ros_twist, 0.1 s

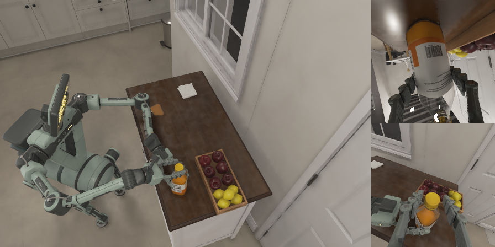R 784 -17 1150, 52 71 -48, 81 -59 0, 53. L 789 -9 1013, 84 -48 -24, 50 87 0, 79. Camera 1017 -537 2226, -22 56 -80, 93 37 1

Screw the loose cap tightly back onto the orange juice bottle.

right_twist: {linear: {x: -0.005, y: 0.007, z: -0.002}, angular: {x: 0.09, y: -0.04, z: 0.25}}
right_gripper: {position: 0.028}
left_twist: {linear: {x: -0.001, y: -0.003, z: 0.000}, angular: {x: 0.00, y: 0.00, z: 0.00}}
left_gripper: {position: 0.058}
